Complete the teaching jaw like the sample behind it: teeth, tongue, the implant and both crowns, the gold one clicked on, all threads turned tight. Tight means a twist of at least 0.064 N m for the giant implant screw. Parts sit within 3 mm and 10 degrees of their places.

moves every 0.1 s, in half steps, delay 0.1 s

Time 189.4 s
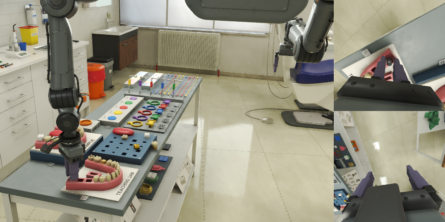C523 R649607627500600500597500475094e631562539 L426670492498600501432498573024e424526505

L500500500502396498500e501498496
L500500500502396498500e500498498
L500500500500396498500e500498500
L500500500500398498500e500498500
L500500500500400500500e500500502
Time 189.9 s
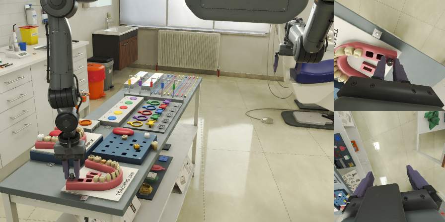C523 R649607627500600500597500475094e631562539 L426670492499600500403499475024e424526505

L500500498500410500500
L500500502500426498500e498500502
L500500500500448498500
L499500504502468500500
L500498498500484500500
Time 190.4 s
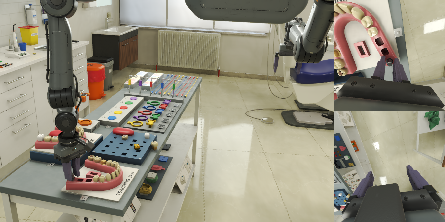C523 R648607627500600500597500475094e631562539 L426670493500600500441500419024e424525504

L500500498
hold
L500500500500500500500
L500500500500500500493
L500500500
hold
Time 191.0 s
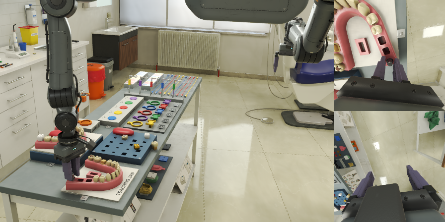C523 R649607627500600500597500475094e631562539 L426670492500600500445500417024e424525504

hold
hold
L500500500500500500493
hold
L500500502500500500495
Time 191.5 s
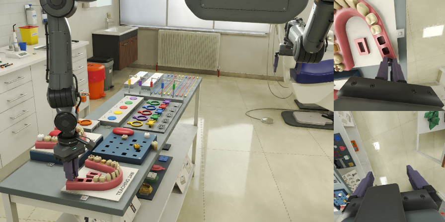C523 R648607627500600500597500475094e631562539 L425670492500600500445500417013e424525504

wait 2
L500500502500502500500
L500500502500514500500
L500500502500532500500
L500500502500556500500
L500500502500578500500
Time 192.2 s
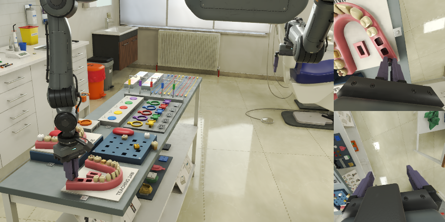C523 R648607627500600500597500475094e631562539 L425670492500600499426500433013e424526506

L500500502500596500500
L500500502500606500500e499506531
L500500502500610500500
L500500502500612500500
L500500502500612500500
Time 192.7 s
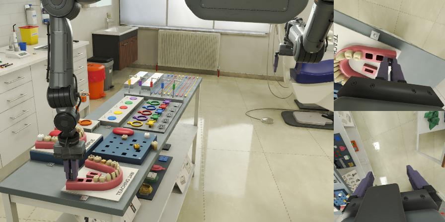C523 R649607627500600500597500475094e631562539 L426670492500600500401500514013e424527511

L500500502500610500500
L500500502500610500500
L500500502500612500500
L500500502500612500500
L500500502500612500500
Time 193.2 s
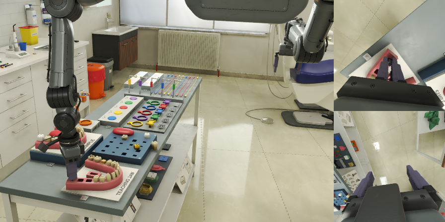C523 R649607627500600500597500475094e631562539 L426670492500600500474500597013e424529516

L500500502500610500500
L500500502500610500500
L500500502500612500500
L500500502500612500500
L500500502500612500500
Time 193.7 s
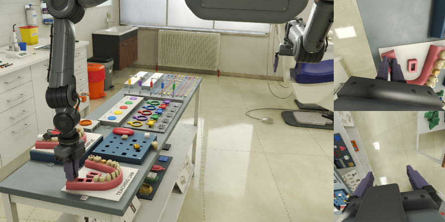C523 R648607627500600500597500475094e631562539 L426670492500600500571500570013e425530520

L500500502500610500500
L501500504500610500500e504508520
L501500504500612500500
L501500504500612500500
L501500504500608500500
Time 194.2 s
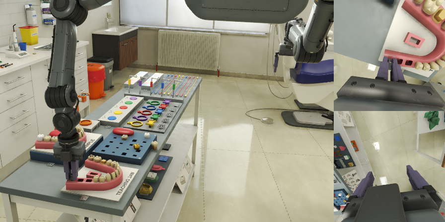C523 R648607627500600500597500475094e631562539 L426670492500600500596500472013e426532524

L501500504500598500500
L501500504500582500500
L501500504500558500500
L501500504500538500500
L501500504500518500500
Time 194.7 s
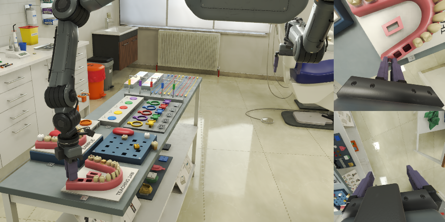C523 R649607627500600500597500475094e631562539 L425671492500600500560500420013e427533526

hold
hold
L501500504500500500510
hold
hold
hold
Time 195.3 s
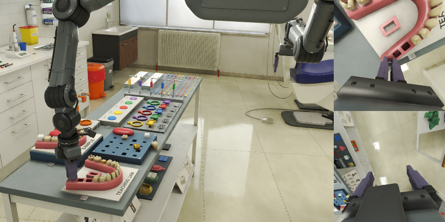C523 R649607627500600500597500475094e631562539 L425671492500600500555500417013e427533526

hold
L501500496
L501500496500496500500
L502500498500484500500
L500500500500468500500
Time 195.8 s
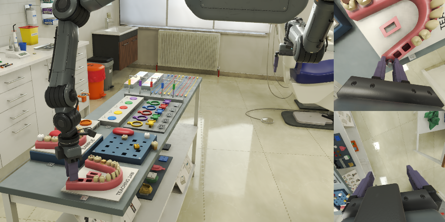C523 R649607627500600500597500475094e631562539 L426671493500600500556500417023e427533526

L500500500500444500500
L500500500500422500500
L500500500500404500500
L500500500500394500500
L500500500500388500500
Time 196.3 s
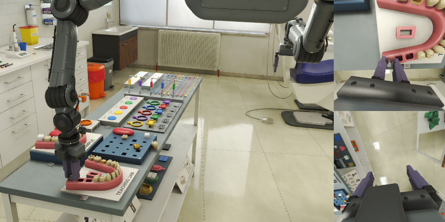C523 R649607627500600500597500475094e631562539 L426671493500600500596500473023e426532523

L500500500502388500500
L500498500500390500500
L500500498500390500500e499496494
L498500502500388500500
L500500502500388500500
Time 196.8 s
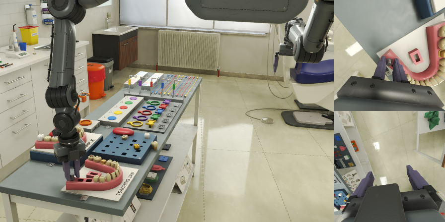C523 R648607627500600500597500475094e631562539 L426670492500600500578500563023e425531521

L500500500500388500500
L502500498500388500500
L500500500500388500500
L500500500500390500500
L500500500500390500500
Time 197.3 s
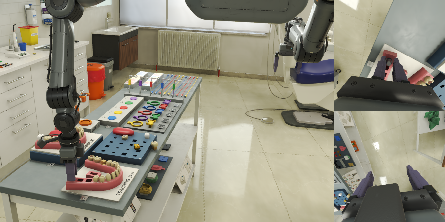C523 R649607627500600500597500475094e631562539 L426670492500600500483500599023e424529517

L500500500500388500500
L500500500500388500500
L500500500500390500500
L502500500500390500500
L500500500500388500500e501496485
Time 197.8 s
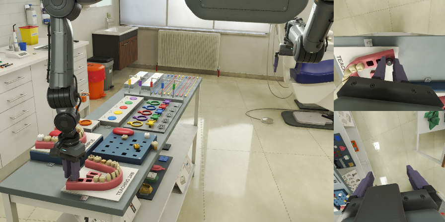C523 R649607627500600500597500475094e631562539 L426671492500600500403500524023e424527511

L500500500500388500500
L498500502500392500500
L502500498500402500500
L502500500500418500500
L500500500500442500500
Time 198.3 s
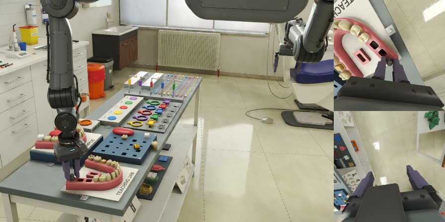C523 R648607627500600500597500475094e631562539 L426671492500600499426499432023e424526505

L498500500500462500500
L500500500502482500500
L500500502502496500493
L500500500500500500500
hold
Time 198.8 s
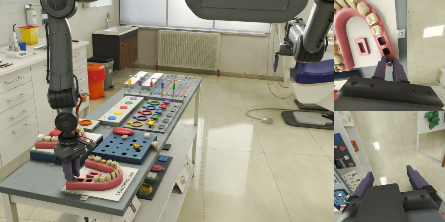C523 R649607627500600500597500475094e631562539 L426671492500600500445500417023e425526503

hold
hold
L500500500500500500494
hold
L500500502500500500495
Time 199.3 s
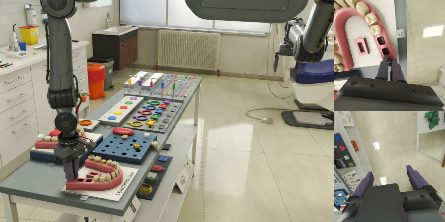C523 R648607627500600500597500475094e631562539 L426671492500600500445500417013e425526504

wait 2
L500500502500502500500
L500500502500516500500
L500500502500534500500
L500500502500556500500e497504521
L500500502500578500500
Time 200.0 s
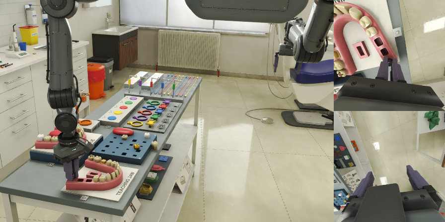C523 R648607627500600500597500475094e631562539 L426671492500600500426500433013e424526506

L500500502500596500500
L500500502500606500500
L500500502500610500500
L500500502500610500500
L500500502500610500500
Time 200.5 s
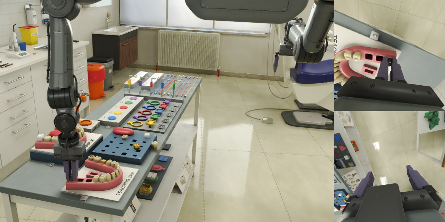C523 R648607627500600500597500475094e631562539 L426671492500600500401500515013e424527510

L500500502500610500500
L500500502500612500500
L500500502500612500500
L500500502500612500500
L500500502500612500500
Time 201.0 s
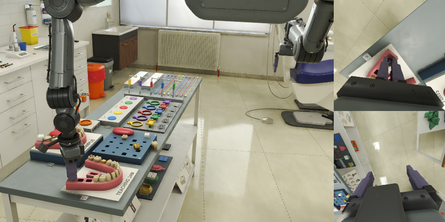C523 R648607627500600500597500475094e631562539 L426671492500600500474500597013e424529516

L500500502500610500500e503508522
L500500502500610500500
L500500502500612500500
L500500502500612500500
L500500502500612500500
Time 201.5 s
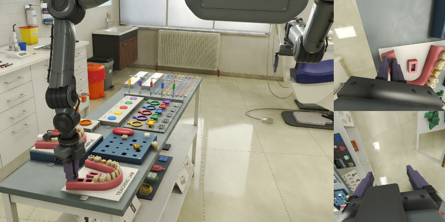C523 R648607627500600500597500475094e631562539 L426671492500600500564500577013e425531520

L500500502500610500500
L500500502500610500500
L500500502500612500500
L500500502500612500500
L500500502500608500500
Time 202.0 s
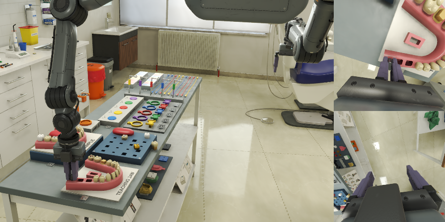C523 R649607627500600500597500475094e631562539 L426671492500600500598500483013e426532523

L500500502500598500500
L500500502500582500500
L500500502500558500500
L500500502500538500500
L500500502500518500500
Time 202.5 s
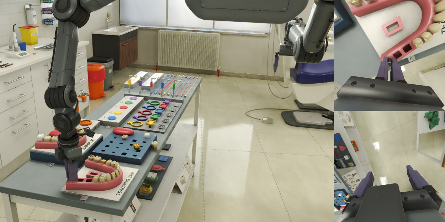C523 R649607627500600500597500475094e631562539 L426671492500600500558500418013e427534526

hold
L500500502500500500500
hold
L500500502500500500510
hold
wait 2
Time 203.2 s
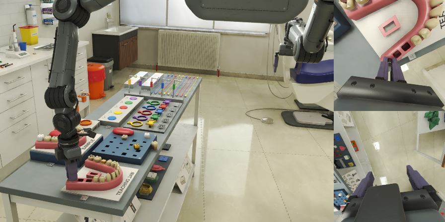C523 R649607627500600500597500475094e631562539 L426671493500600500555500417022e427534526

L500500500500498500500
L502500498
L502500498500496500500
L502500498500484500500
L500500500500468500500
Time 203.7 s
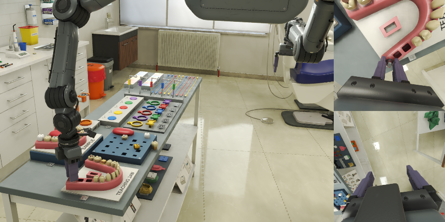C523 R649607627500600500597500475094e631562539 L426671492500600500560500420023e427534526

L500500500500444500500
L500498500500422500500e499498496
L500498500500404500500
L500500502500394500500
L500500498500390500500
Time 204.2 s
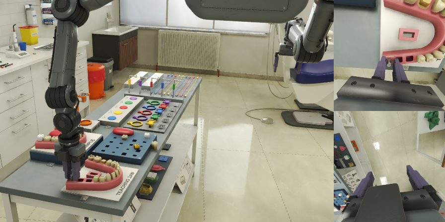C523 R649607627500600500597500475094e631562539 L426671493500600500596500474023e426533525

L500500498500388500500
L500500500500388500500
L500500500500390500500
L500500500500390500500
L500500500500388500500
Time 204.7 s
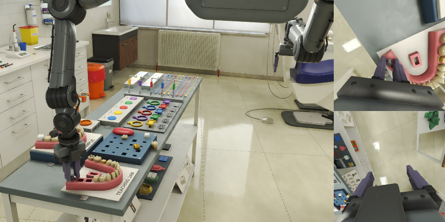C523 R648607627500600500597500475094e631562539 L426671492500600500563500578023e425531520

L500500500500388500500
L498500500500388500500
L500500500500388500500
L500500500500390500500e498496490
L500500500500390500500
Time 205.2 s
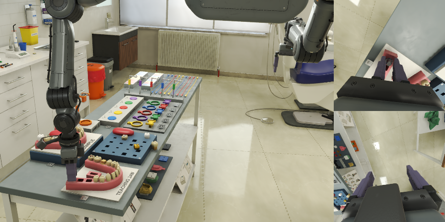C523 R648607627500600500597500475094e631562539 L426671492500600500473500596023e425529516

L498500502500388500500
L500500498500388500500
L500500500500390500500
L502500500500390500500
L500500500500388500500
